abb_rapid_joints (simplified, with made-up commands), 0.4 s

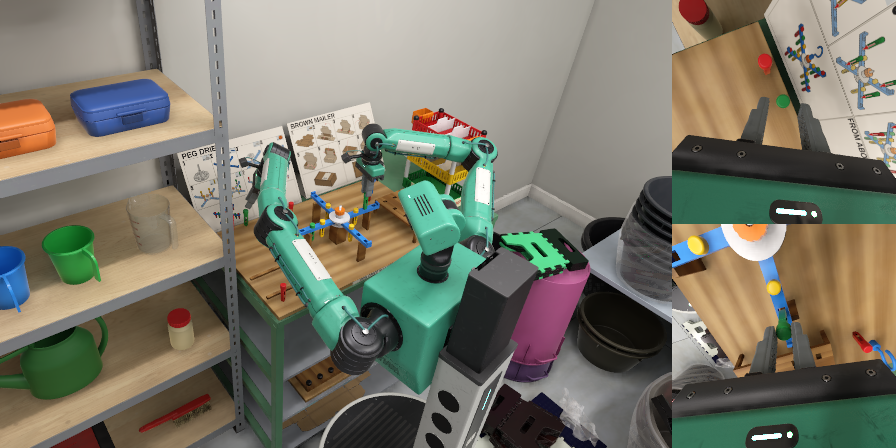R joints 126 54 -104 108 -67 98 -20, 518 -285 187, 1 0 -100, 96 -29 1, 17. L joints 106 -7 -108 38 -92 91 -87, 799 7 122, 30 34 -89, 76 -65 1, 34. Torso joints 454. Base. Camera -418 921 1166, 53 -60 -60, -71 -70 7
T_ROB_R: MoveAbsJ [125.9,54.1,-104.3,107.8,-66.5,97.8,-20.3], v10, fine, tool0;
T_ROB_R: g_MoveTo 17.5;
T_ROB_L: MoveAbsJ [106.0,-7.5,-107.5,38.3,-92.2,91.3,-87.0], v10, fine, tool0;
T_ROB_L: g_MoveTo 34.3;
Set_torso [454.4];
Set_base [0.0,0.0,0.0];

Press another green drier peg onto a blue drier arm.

T_ROB_R: MoveAbsJ [125.1,54.3,-104.5,108.3,-67.0,97.1,-20.0], v30, fine, tool0;
T_ROB_R: g_MoveTo 0.4;
T_ROB_L: MoveAbsJ [106.0,-7.4,-107.5,38.4,-92.2,91.3,-86.9], v10, fine, tool0;
Set_base [0.0,-0.1,0.0];
